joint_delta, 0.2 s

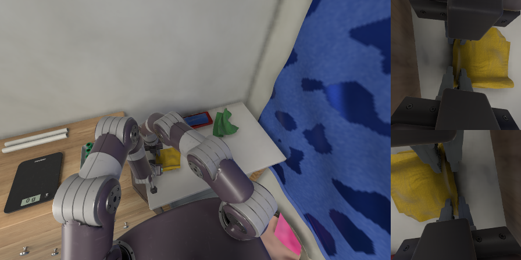R joints -24 65 21 53 1 42 -144, 521 20 23, -2 0 -100, 21 98 -1, 14. L joints -23 51 27 110 4 -41 1, 440 37 27, 52 -18 -83, -32 -95 0, 14. Torso joints 740. Base. Head -20 52. Camera 14 -26 832, 58 -21 -79, -34 -94 0

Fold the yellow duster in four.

R497506495494500506503508 L507497499501494503499508 B500500500
